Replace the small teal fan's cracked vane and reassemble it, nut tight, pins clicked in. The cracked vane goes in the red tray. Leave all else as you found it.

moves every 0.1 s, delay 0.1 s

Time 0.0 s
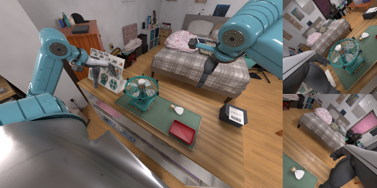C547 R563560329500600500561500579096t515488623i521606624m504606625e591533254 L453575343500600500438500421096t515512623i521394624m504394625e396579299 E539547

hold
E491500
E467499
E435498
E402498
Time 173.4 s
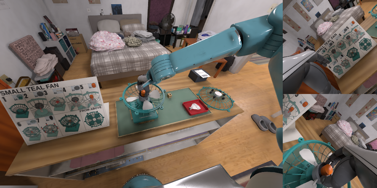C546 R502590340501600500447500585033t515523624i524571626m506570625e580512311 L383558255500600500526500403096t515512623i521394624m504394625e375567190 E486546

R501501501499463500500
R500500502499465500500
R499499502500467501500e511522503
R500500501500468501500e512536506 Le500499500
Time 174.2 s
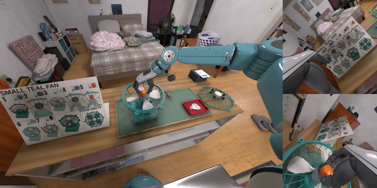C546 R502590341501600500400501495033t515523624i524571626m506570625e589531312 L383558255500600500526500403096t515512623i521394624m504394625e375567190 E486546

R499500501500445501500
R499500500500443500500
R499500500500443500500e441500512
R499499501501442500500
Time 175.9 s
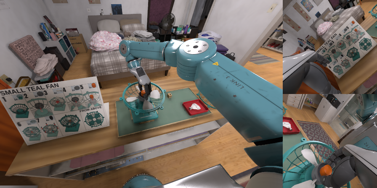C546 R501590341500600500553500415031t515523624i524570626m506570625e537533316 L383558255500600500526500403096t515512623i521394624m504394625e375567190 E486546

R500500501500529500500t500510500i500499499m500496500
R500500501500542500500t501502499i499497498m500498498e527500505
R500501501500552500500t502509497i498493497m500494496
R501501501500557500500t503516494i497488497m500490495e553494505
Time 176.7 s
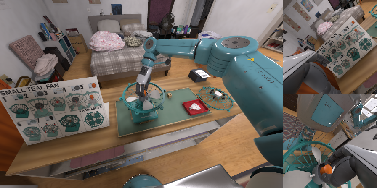C546 R502590341501600500439501421020t515529624i524564626m507565625e566531318 L383558255500600500526500403096t515512623i521394624m504394625e375567190 E486546

R501500500501557500500e544475483
R501500500501552501500
R500500501500547501500e513462484
R500500501500540501500
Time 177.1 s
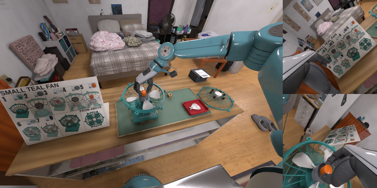C546 R502590341501600500401501489020t515529624i524564626m507565625e584521312 L383558255500600500526500403096t515512623i521394624m504394625e375567190 E486546

R500500501501529500500
R500501501501522500500
R501501501500519500500t502515495i499491497m499493497e479470490
R502500501500518500500t502516495i499491497m499493497e487482493
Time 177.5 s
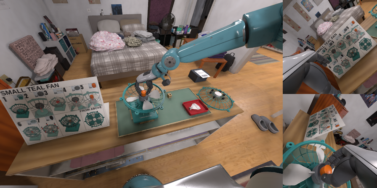C546 R501590341500600500406500535020t515529624i524564626m507564625e579504307 L383559255500600500526500403096t515512623i521394624m504394625e375567190 E486546

R501500501500518499500t502517495i498490497m499492497e493490496
R501501500500520499500i498490497e497497499
R500501500500526499500t501517495e506511505
R500501500500533500500e511524511
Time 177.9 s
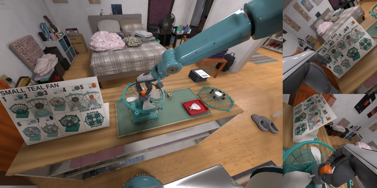C546 R502590340500600500419500558020t515529624i524564626m506564625e576499305 L383558255500600500526500403096t515512623i521394624m504394625e375567190 E486546

R501500501501537501500e506526513
R501501501501544500500e493527516
R500500501500552500500
R500500501500557500500
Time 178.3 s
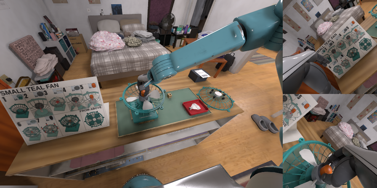C546 R501590340500600500459500591020t515529624i525564626m506564625e577509310 L383558255500600500526500403096t515512623i521394624m504394625e375567190 E486546

R500500501500558499500
R500500500500557499500
R500500500500557500500e451508503
R500500501501557500500
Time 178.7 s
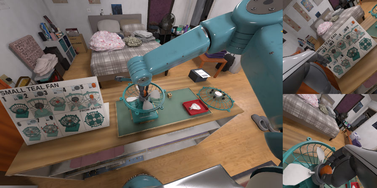C546 R501590341500600500540500592020t514528624i524563625m506564625e558512314 L383558255500600500526500403096t515512623i521394624m504394625e375567190 E486546

R500500500500557499500e459514500
R500500500500557499500e464513499
R499500501500556500500
R499500500501547500500
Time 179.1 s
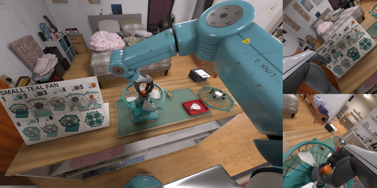C546 R501590341500600500595500532020t514528624i524563625m506564625e542516313 L383558254500600500526500403096t515512623i521394624m504394625e375567190 E486546

R499500500500536500500
R499500500500521500500e491505499
R499500500500508500500
hold
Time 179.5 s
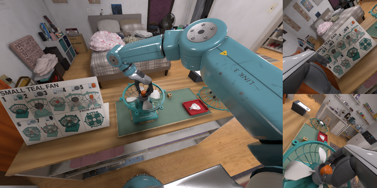C546 R501590341500600500598500478020t514529624i524563625m506564625e535522313 L383558255500600500526500403096t515512623i521394624m504394625e375567190 E486546

hold
R500500500500497500500t503514496i498492498m500494498
R500500500500492500500t501505499i499497499m500497499
R499500500500482500500t500499500i500501500m500501500
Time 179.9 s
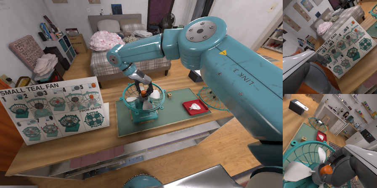C546 R501590341500600500598500478020t514529624i524563626m506564625e535522313 L383558255500600500526500403096t515512623i521394624m504394625e375567190 E486546

R500500500500471500500i500501500m500501500
R500500500500458501500t499498500i500501500m500502500
R500500500500448501500t499498500i500502500m500502500
R500500500500444500500t499496500i500504500m500504500
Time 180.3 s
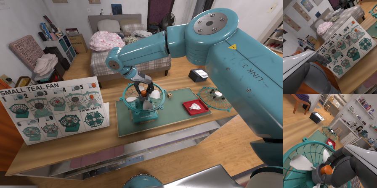C546 R501590341500600500598500518024t514527624i524566626m506566625e539518313 L383558255500600500526500403096t515512623i521394624m504394625e375567190 E486546

R501500500500443500500e537490502
R501500500500444500500t500498500i500503500
R501500500499444500500t501499500
R501501499499444500500m501500500e550498497
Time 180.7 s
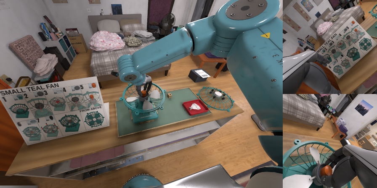C546 R501590341500600500553500585031t514524624i524570626m506570625e554513314 L383558255500600500526500403096t515512623i521394624m504394625e375567190 E486546

R501500500500443500500m501500500
R501500500500443501500e552504491
R502501500499445501500
R501500501499452501500
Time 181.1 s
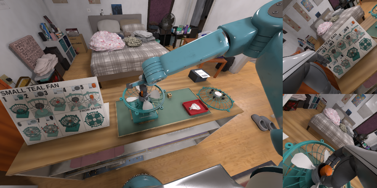C546 R501590340501600500473500596032t514523624i524570626m506570625e575513312 L383559255500600500526500403096t515512623i521394624m504394625e375567190 E486546

R501500501499459500500e522501492
R501500502499463500500
R500500502500465501500
R500500502500467501500e512524503
